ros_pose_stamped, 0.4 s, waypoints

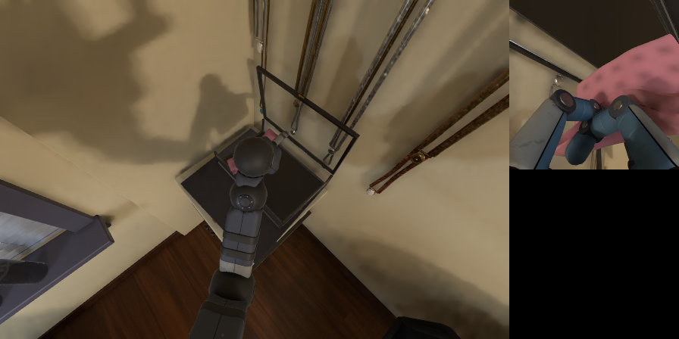R 557 159 245, 53 15 -84, 21 93 30, 18, tips 0 16 123, -21 1 92, -3 50 150, -92 0 144. Base. Camera 258 31 753, 43 23 -87, 47 -88 0
pose: {position: {x: 0.5572, y: 0.1594, z: 0.2455}, orientation: {x: 0.143, y: 0.948, z: 0.117, w: 0.260}}
gripper: {position: 0.0181}
thumb: {thumb_x: 0.0000, thumb_y: 0.0162, thumb_z: 0.1234}
index: {index_x: -0.0210, index_y: 0.0012, index_z: 0.0922}
middle: {middle_x: -0.0032, middle_y: 0.0503, middle_z: 0.1498}
ring: {ring_x: -0.0920, ring_y: 0.0000, ring_z: 0.1437}
base: {forward: 0.0000, left: 0.0000, turn_left: 0.000}

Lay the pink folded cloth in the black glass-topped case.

pose: {position: {x: 0.6369, y: 0.2107, z: 0.1659}, orientation: {x: 0.168, y: 0.960, z: 0.105, w: 0.197}}
gripper: {position: 0.0032}
thumb: {thumb_x: 0.0000, thumb_y: 0.0220, thumb_z: 0.1171}
index: {index_x: -0.0205, index_y: -0.0002, index_z: 0.0940}
middle: {middle_x: -0.0002, middle_y: 0.0292, middle_z: 0.1459}
ring: {ring_x: -0.0923, ring_y: 0.0000, ring_z: 0.1437}
